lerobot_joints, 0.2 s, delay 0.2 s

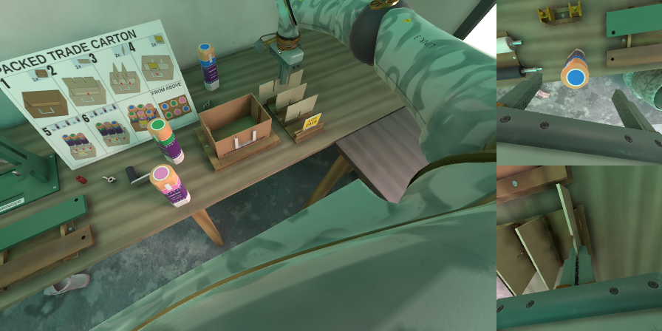R joints 84 33 -104 34 -104 87 -116, 594 -421 88, -3 0 -100, 100 0 -3, 2. L joints 66 78 -58 68 119 -111 3, 414 631 207, 0 0 -100, -35 -94 0, 110. Torso joints 366. Base. Camera 114 -31 584, 42 -23 -88, -48 -88 0
{"right_j1.pos": 84.2, "right_j2.pos": 33.3, "right_j3.pos": -103.6, "right_j4.pos": 33.5, "right_j5.pos": -103.9, "right_j6.pos": 86.5, "right_j7.pos": -115.9, "right_grip.pos": 2, "left_j1.pos": 65.8, "left_j2.pos": 78.5, "left_j3.pos": -57.7, "left_j4.pos": 68.3, "left_j5.pos": 119.2, "left_j6.pos": -110.6, "left_j7.pos": 3.3, "left_grip.pos": 100, "t1.pos": 366.0, "forward.pos": 0.0, "left.pos": 0.0, "turn_left.pos": 0.0}

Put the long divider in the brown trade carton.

{"right_j1.pos": 92.1, "right_j2.pos": 37.9, "right_j3.pos": -105.8, "right_j4.pos": 43.2, "right_j5.pos": -106.2, "right_j6.pos": 92.6, "right_j7.pos": -113.6, "right_grip.pos": 0, "left_j1.pos": 65.8, "left_j2.pos": 78.4, "left_j3.pos": -57.7, "left_j4.pos": 68.2, "left_j5.pos": 119.2, "left_j6.pos": -110.6, "left_j7.pos": 3.2, "left_grip.pos": 100, "t1.pos": 366.0, "forward.pos": 0.0, "left.pos": 0.0, "turn_left.pos": 0.0}
